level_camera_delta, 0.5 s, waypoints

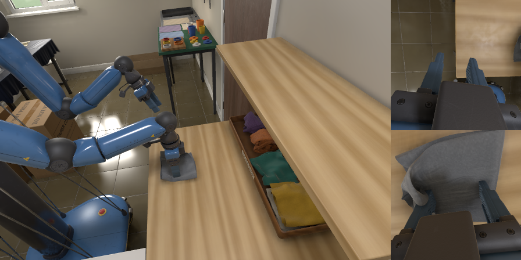R -130 653 554, 0 100 0, 15 0 -99, 73. L -218 532 810, 42 91 -1, -4 0 -100, 39. Base. Camera 668, -5 65 76, 100 8 0

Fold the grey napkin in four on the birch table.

R498502513500500500520 L500500500 B500500500
